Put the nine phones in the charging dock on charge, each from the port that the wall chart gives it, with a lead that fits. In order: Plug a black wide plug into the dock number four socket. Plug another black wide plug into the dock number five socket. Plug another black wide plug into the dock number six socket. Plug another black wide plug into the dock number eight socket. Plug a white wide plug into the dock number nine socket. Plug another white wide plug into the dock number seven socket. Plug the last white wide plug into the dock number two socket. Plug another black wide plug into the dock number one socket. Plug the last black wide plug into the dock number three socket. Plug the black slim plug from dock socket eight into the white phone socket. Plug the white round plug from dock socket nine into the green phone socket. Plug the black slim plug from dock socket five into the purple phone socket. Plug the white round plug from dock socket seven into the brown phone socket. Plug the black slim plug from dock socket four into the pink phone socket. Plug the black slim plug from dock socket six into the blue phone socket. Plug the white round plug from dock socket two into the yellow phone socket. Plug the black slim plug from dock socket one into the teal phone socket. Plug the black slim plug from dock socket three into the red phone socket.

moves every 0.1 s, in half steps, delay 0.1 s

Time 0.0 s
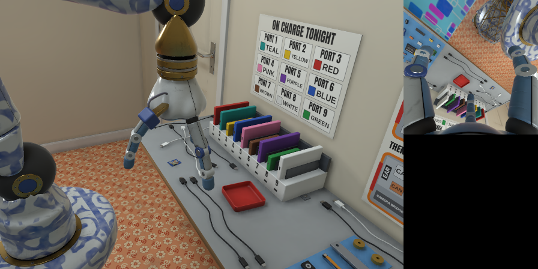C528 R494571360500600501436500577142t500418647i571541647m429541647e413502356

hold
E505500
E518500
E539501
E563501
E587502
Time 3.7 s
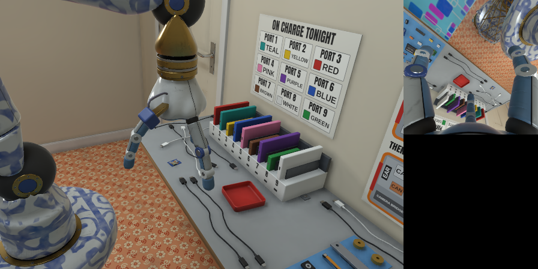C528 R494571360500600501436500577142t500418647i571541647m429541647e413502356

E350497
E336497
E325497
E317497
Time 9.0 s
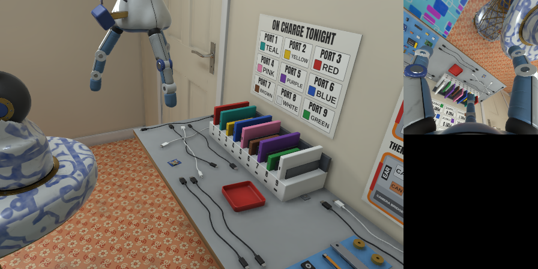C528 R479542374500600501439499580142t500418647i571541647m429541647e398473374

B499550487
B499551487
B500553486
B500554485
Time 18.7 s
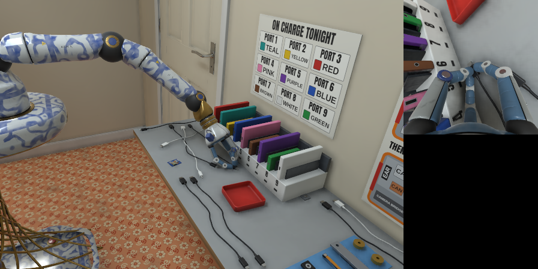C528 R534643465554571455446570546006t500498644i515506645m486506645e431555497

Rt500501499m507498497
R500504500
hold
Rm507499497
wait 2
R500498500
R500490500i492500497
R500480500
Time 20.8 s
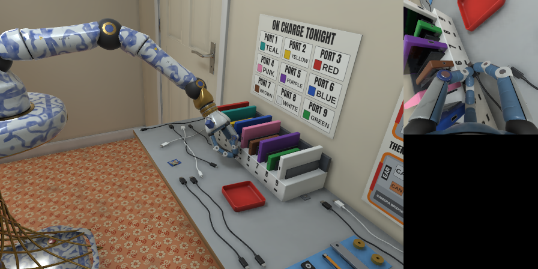C528 R533630465553571454447570547006t500498643i515506645m486506645e429545498

R477456517500510502500
R475450518500512502500i491499496
R469440523500512500500e474458530
R465428526500514500500
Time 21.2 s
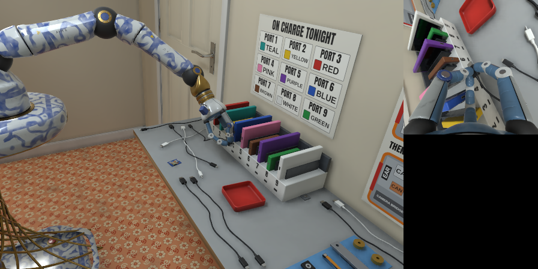C528 R527621469550571450450570551006t500498643i515506645m486506645e426537502

R461420533500518500500
R458414537500518502500i492499497
R460408546500516502500
R464408551500512500500
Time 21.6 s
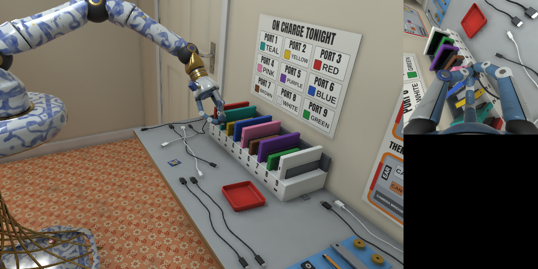C528 R519603476544571446456570556006t500498643i515506645m486506645e418526508

R471412557498508500500m508499497
R474414562498506501500
R476414564500506502500
R481416567500502502500i491498496
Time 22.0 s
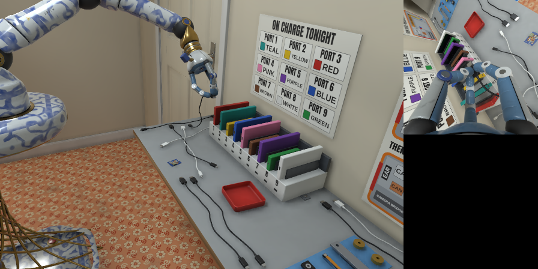C528 R512585488541571443459570558006t500498643i515506645m487506645e410517512

R484418570
R484422564500496500500e478488513
R481428551500492500500m507498497
R477440527500490500500
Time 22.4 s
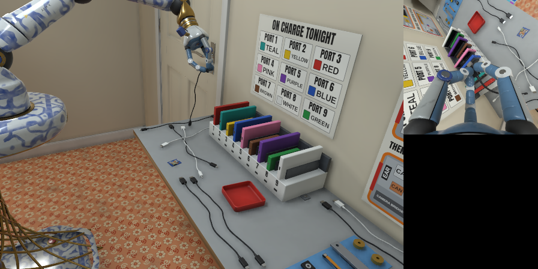C528 R509568502542571444458570557006t500498643i515506645m487506645e406513513

R475454502500492500500
R473462485500492500500
R469464476498492500500i491499496
R463468460498492500500
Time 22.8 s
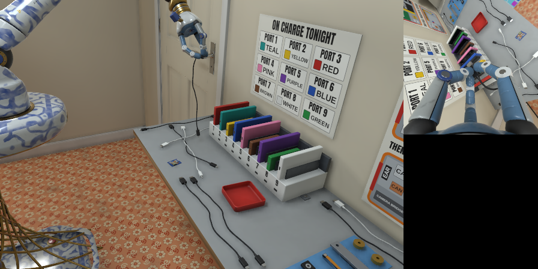C528 R503558502546571447454570554006t500498643i515506645m487506645e398504512

R459474440500492502500
R455486418500492502500
R454496406500494500500
R451500399500494500500
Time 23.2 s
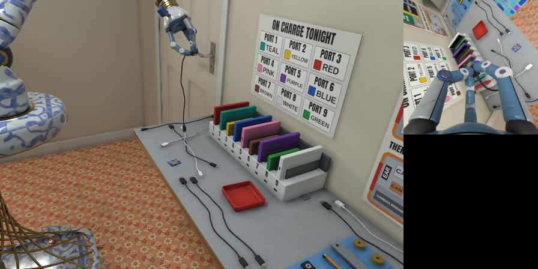C528 R494554488550571450451571551006t500498643i515506645m486506645e387491505

R452500397500494502500
R454502398500494502500
R453502399500492500500
R453504399500492500500e457468440
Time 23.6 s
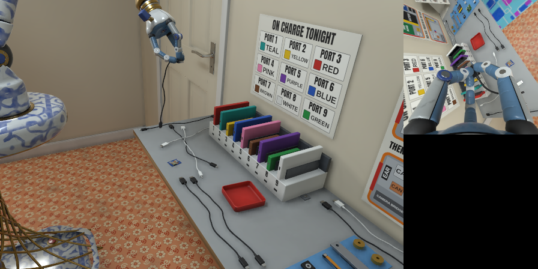C528 R485555467552571453448570548006t500498643i515506645m486506645e378481493

R456506406500492502500
R473506442
R491504479
hold
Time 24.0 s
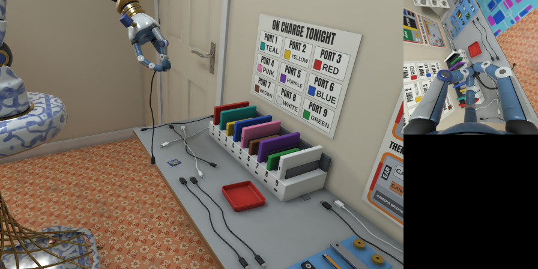C528 R478556451554571456445570546006t500498643i515506645m486506645e370476481

hold
hold
hold
R500498500
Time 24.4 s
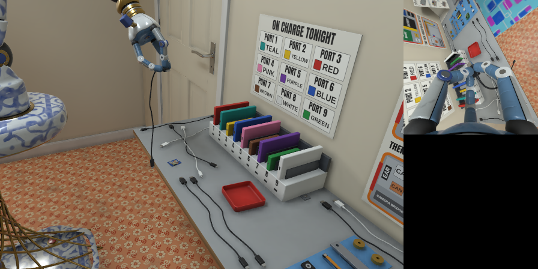C528 R478556451554571455445570546006t500498643i515506645m486506645e371476481

R497502495500498500500
R488522474500490500500
R479542451500482500500i491500496
R477554445500478500500
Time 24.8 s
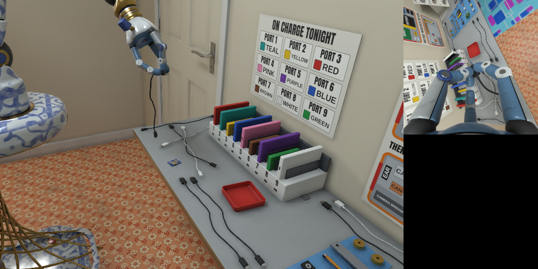C528 R476559448556571458443570543006t500498643i515506645m486506645e370475480

R479556453500476500500
R489558470500474500500
R502560482500470500500
R518564501500466500500
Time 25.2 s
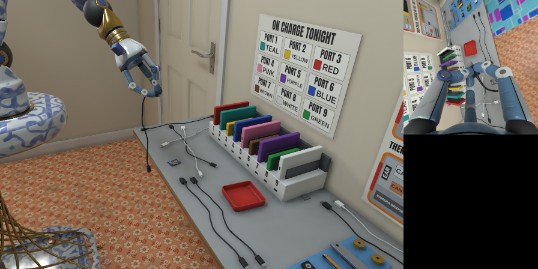C528 R473571440563571468437570532006t500498643i515506645m486506645e372476479

R531566518500464500500
R540566531500462500500
R548560537500462500500
R559552544502462500500
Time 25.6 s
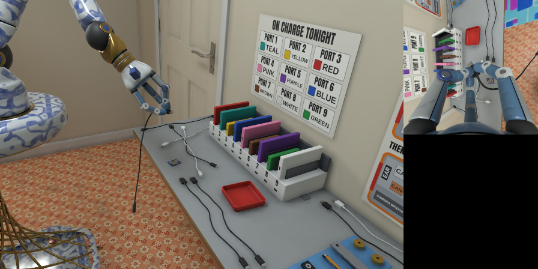C528 R480585444569571486430570514006t500498643i515506645m486506645e388485492

R570542551502462499500
R577534555500464498500
R582526558500466498500
R588522559500468498500
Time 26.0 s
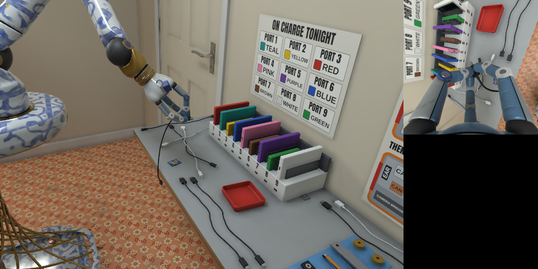C528 R495594456570571504429570496006t500498643i515506645m486506645e403495494

R591522558500470498500
R593520558500472498500
R593518558500474498500
R589516555500478498500
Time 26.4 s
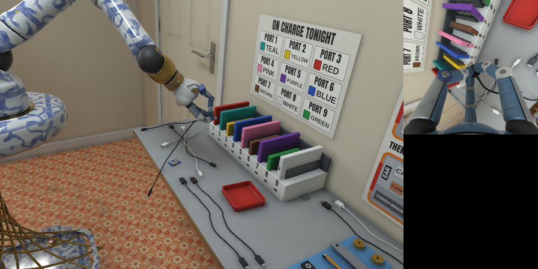C528 R513599468568571519431570482006t500498643i515506645m486506645e414506493

R584514552500480498500
R571516545500484498500
R559518536500488498500
R552514532501490496500
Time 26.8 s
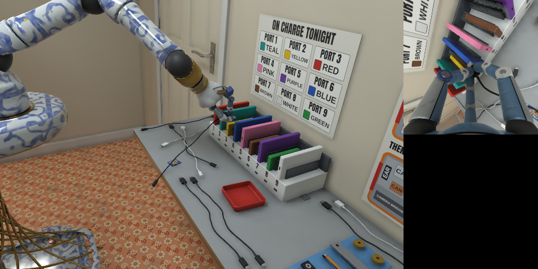C528 R529603478564572528434570473006t500498643i515506645m486506645e423518491

R547508528501492496500t500500501
R536504521501494496500
R527504515500496498500
R516508510500498498500
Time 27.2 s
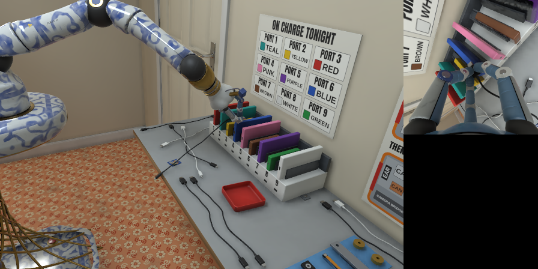C528 R537605483563571532436570469006t500498644i515506645m486506645e428526489

R507508504
R502508500t500500499
R500506500i491499497
R502506500
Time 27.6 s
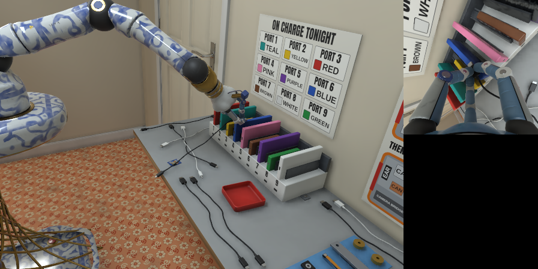C528 R539607484563571532436571469006t500498644i515506645m486506645e429529488

R500506500
Ri493498497m507497497
Rt500501500m508498497
hold
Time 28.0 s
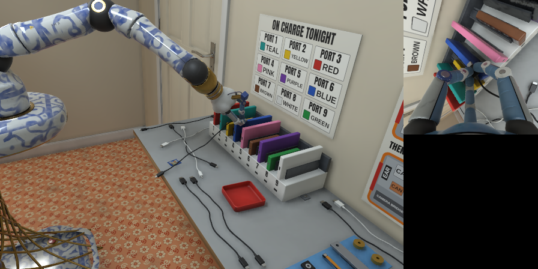C528 R539608484563570532437571469006t500497643i515506645m486505645e429529488

Rm507499497
Ri494500498m505499498
Rt500500499i498500499m502500499
Rt500499500i501500500m499500500
Rt500498500i501501500m499501500
Rt500498500i501501500m499501500
Rt500497500i502502500m498502500
Rt500492501i504503500m496503500
Rt500487503i503504501m496504501
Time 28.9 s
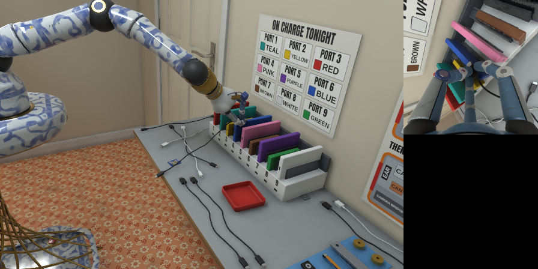C528 R539608484563571532437571469011t500495643i517506645m484506645e429529488

Ri501503501m498503501
Ri499502501m501502501
Rt500497501i498500501m502500501
R499498498i497499500
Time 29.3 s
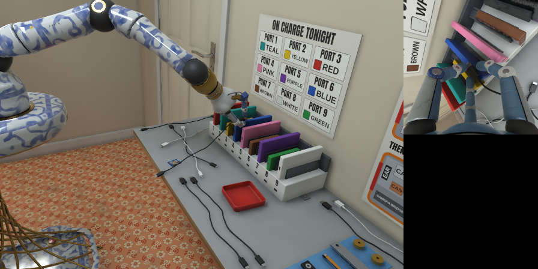C528 R539608484563571532437571469024t500483646i519510646m481510646e429530488

R495498497t500502500m502499500
R495500497t500505500i495498500m505498500
Rt500505500m505498500
Rt500505500i495498500m505497500
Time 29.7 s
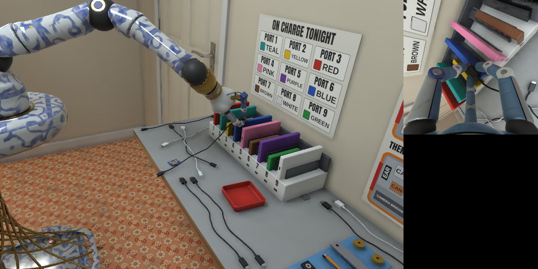C528 R538608483563570532437571469019t500484647i516509647m484509647e429529488

Rt500505500i500500499m500500499
Rt500505500
Rt500505500
Rt500502498i494497498m506497498
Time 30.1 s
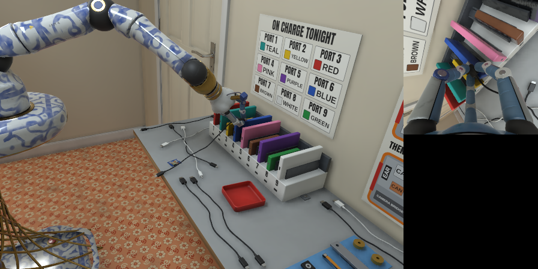C528 R538608483563570532437571469014t500490647i516508647m485508647e429529488

Rt500504497i489494496m511494496
Rt500507495i486492493m515492493
Ri486494493
hold
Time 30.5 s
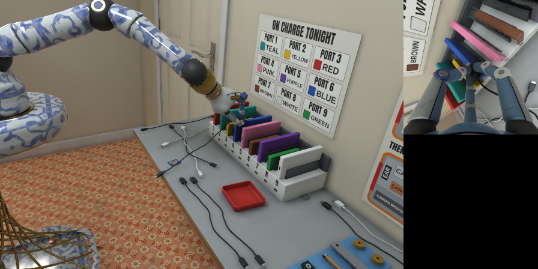C528 R538608483563570532437571469008t500493645i514506646m487505646e429529488

Rm513496493
Rt500504498i486496493
hold
Ri485496493
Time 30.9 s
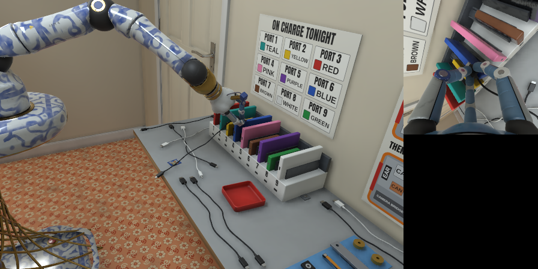C528 R538608483563570532437571469007t500494644i514505646m487505646e429529488

R500498500
R500496500
R500492500m514496493
R500486500i485497493
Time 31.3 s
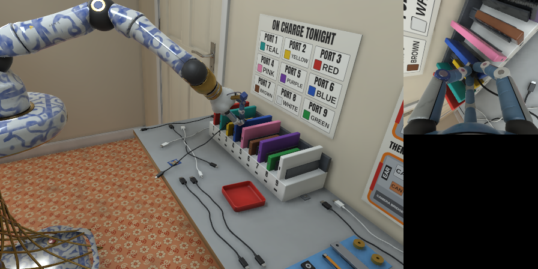C528 R538608483563570532437571469007t500494644i514505646m487505646e429529488

R497482497
R480488491
R461498482m514497493
R443506473e483468508
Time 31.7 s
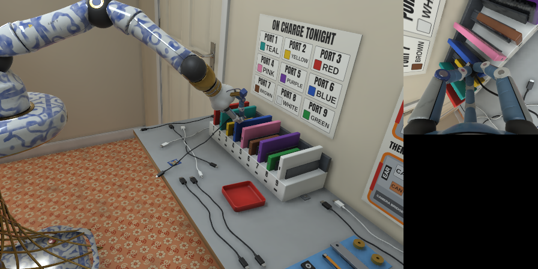C528 R536605482563570532437571469007t500494644i514506646m487505646e428526488

R436520467500498498500t500503498
R451556475503498495500
R473590485506500491500t500503499
R489604493507500489500
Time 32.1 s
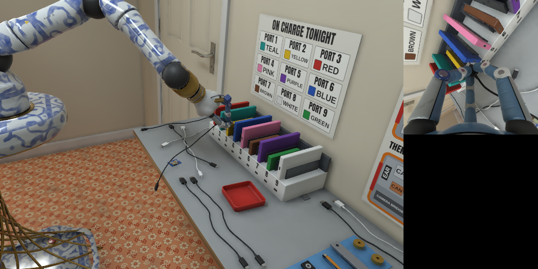C528 R525610477565568534439573470008t500494644i514506646m487506646e426521489

R496598499505500487500m515496493
R502582500505500489500
R505566503504500493500i484497493m515497493
R511552505t500502499
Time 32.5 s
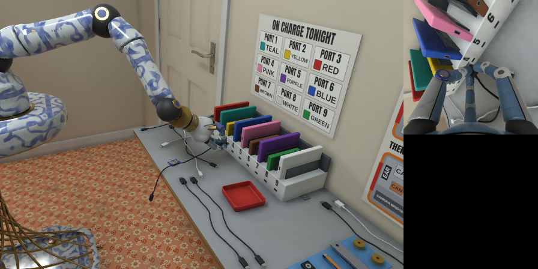C528 R524630476570561536445579473007t500494645i514506646m487506646e431535487

R515538508500500498500
R511522507i484496492
hold
hold
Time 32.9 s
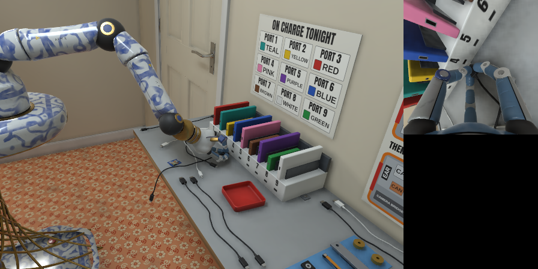C528 R526639478571560537446580474008t500494645i514506646m487506646e433544486

hold
hold
Rt500501499
hold
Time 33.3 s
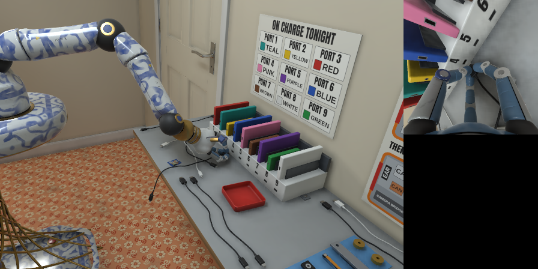C528 R526639478571560536446580474008t500494645i514506646m487506646e433544486

Rt500503498i481495490m518496491
R502498500500498498500
Ri480495489m518495490
R504498501500498498500i481495490
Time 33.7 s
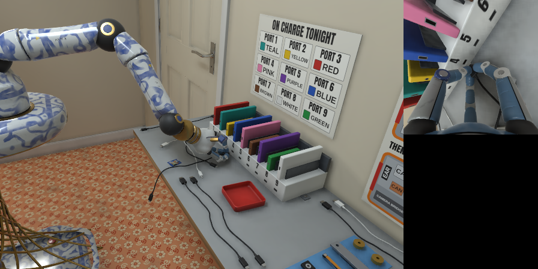C528 R527639478571560537447580473007t500494644i514506646m487506646e433544486

R504498501501498496500t500503499m518496491
R504498501501498496500
R501498502501498496500
R501498502
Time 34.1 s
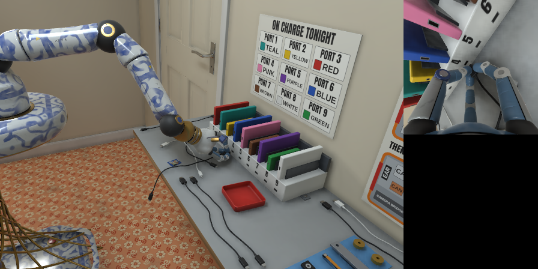C528 R527638478572558538449582473007t500494644i514506646m487506646e434544485

R504498501500498498500
R504498501t500502499
R504500501
R501500502
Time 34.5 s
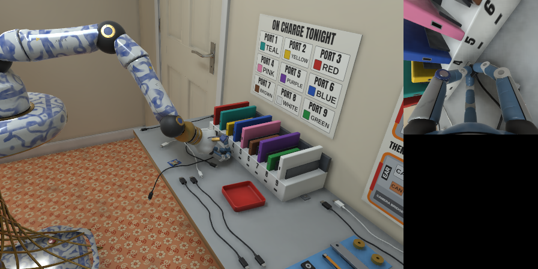C528 R528638478572557539450582473007t500494644i514506646m487506646e434545485

R501500502
Rm519496490
R500502502
hold
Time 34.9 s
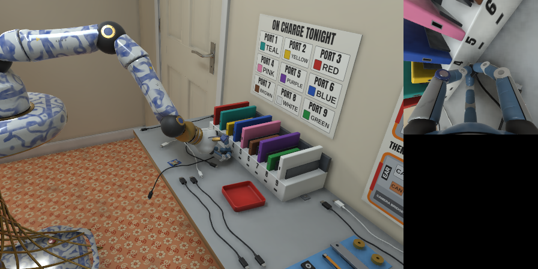C528 R528638479572557539450582473007t500494645i514506646m487506646e434545485

R500502500i480496489
Rt500501499
R502500500
Rt500501500
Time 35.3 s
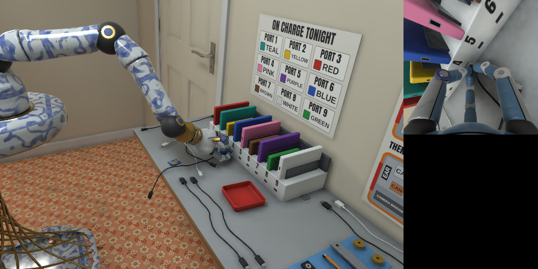C528 R528639479572557539450582473007t500494644i513506646m487506646e434546485

hold
R503498503
R505498503
R505498503
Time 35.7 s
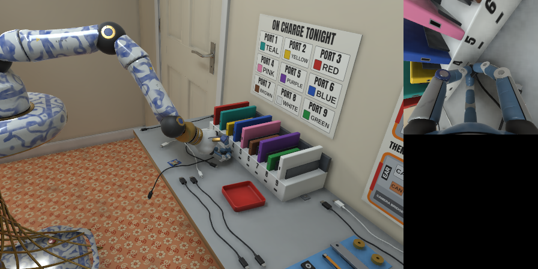C528 R529639479572557539450582473007t500494645i513506646m487506646e434546485

hold
hold
hold
Rt500506496i473491482m527492483
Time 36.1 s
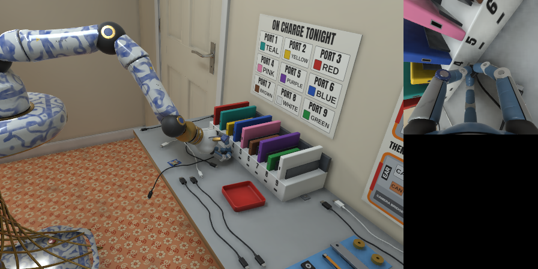C528 R529638479572557539450582473007t500494645i513506646m487506646e434546485

R506500501t500509495i470489479m530490480
R507500504t500509495i469489478m530490479
R507498504
R509498504t500507496i470490480m530491480
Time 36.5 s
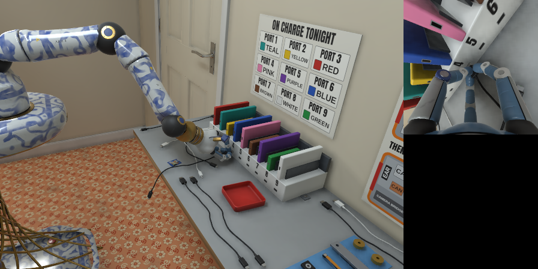C528 R529638479572557539450582473005t500496643i513506645m487506645e434546485

R511500505
R511500505
R513500507
R513500507t500506497i470490479
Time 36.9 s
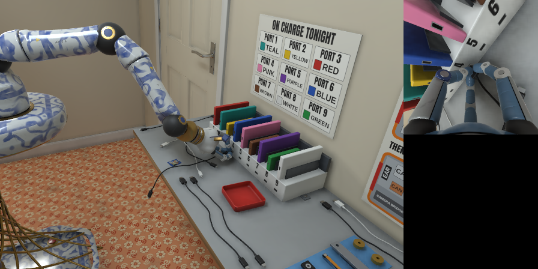C528 R530638479572557539450582473005t500497643i513506645m488506645e434546485

R515500508
R515500508t500505497
R516500508
R513500507
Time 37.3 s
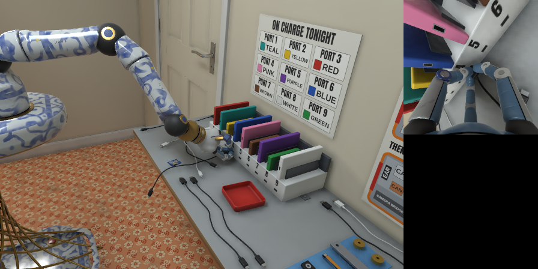C528 R531638480572557539450582473005t500497643i513507645m488507646e434547485

R513500507t500504498
R513500507
hold
Ri470490479
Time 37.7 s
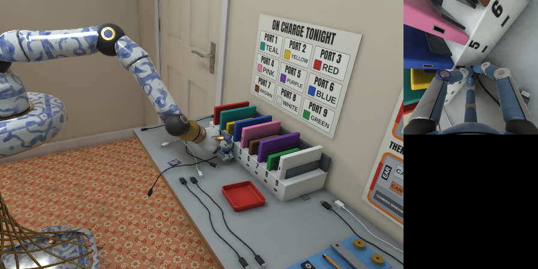C528 R531638480572557539450582473005t500497643i513507645m487507646e434547485

Rm531490479
Rt500503499
hold
Rt500506496i464486471m536486472
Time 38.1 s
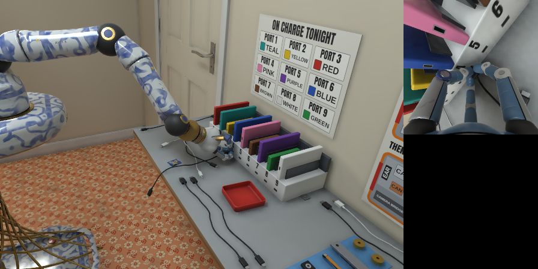C528 R531638480572557539450582473005t500497643i513507645m487507646e434547485

R507500504t500512492i460483463m540483464
R503500503t500509494i468484474m534486474
R501500502t500503499i487495494m513495494
Rt500499500i500501500m500501500
Rt500498500i501502500m499501500
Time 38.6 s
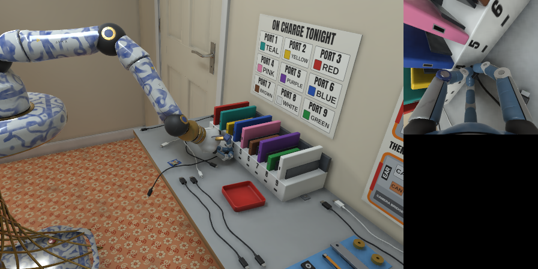C528 R531638480572557539450582473005t500497643i513506645m487506645e434546485

Rt500498500m499501500
Rt500498501i500501500m499501500
hold
R499498498t500499500
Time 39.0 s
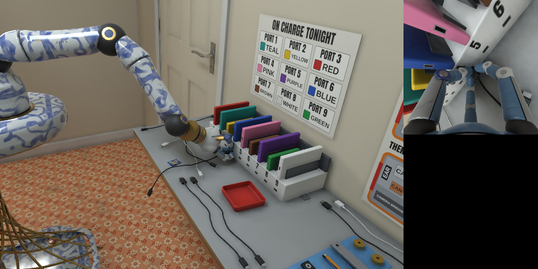C528 R531638480572557539450582473011t500495643i515509646m485508646e434547485

R495494497
R489490495i499500499
R487484495t500498500i501500499m499501499
R484480492
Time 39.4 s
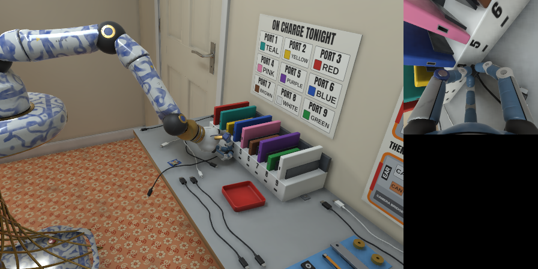C528 R530637479573557539450582473012t500494643i516509646m485509646e434545485

R482480491t500498500i501501500m501500500
R484482492t500493502i500500501
R487486495t500492502i499500501
R493490496t500493502m500500501
